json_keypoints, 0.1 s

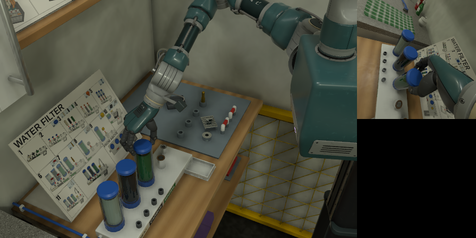R 502 -87 185, -1 0 -100, 78 63 0, 50, tips 14 14 125, 24 79 126, 6 78 125, -10 42 56, -22 42 51. Base. Camera 282 708 962, 10 -76 -64, -99 -12 -2
{"arm": {"points": [502.3, -86.8, 305.4, 474.2, -108.6, 185.5, 529.1, -64.5, 185.3], "thumb": [14.4, 13.5, 124.5], "index": [24.0, 79.5, 125.6], "middle": [5.6, 78.4, 125.4], "ring": [-10.5, 42.0, 56.2], "little": [-22.0, 41.9, 50.9]}, "base": [0.0, 0.0, 0.000]}

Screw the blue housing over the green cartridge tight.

{"arm": {"points": [501.0, -86.8, 305.0, 473.8, -93.9, 185.1, 527.0, -78.4, 185.0], "thumb": [19.4, 35.5, 120.5], "index": [23.1, 68.8, 124.1], "middle": [5.9, 68.5, 123.1], "ring": [-10.7, 42.3, 56.1], "little": [-21.3, 41.1, 51.5]}}
